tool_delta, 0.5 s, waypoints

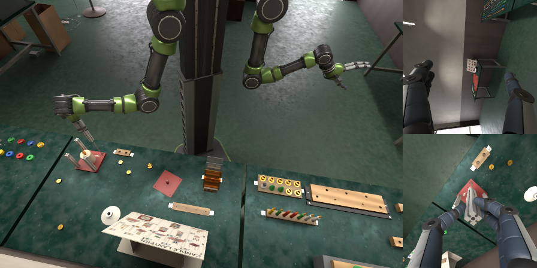R -600 874 658, 1 100 1, 60 1 -80, 12, tips 0 -15 146, 12 15 146, -12 14 146. L 801 664 848, 98 14 -13, -14 99 2, 126, tips 0 75 145, 12 -74 147, -12 -74 147. Base. Camera 1176, 2 81 58, 100 -3 0

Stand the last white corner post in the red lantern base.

R500499511500500500488t500508497i500494498m500492497 L500500501500500500500 B500500500
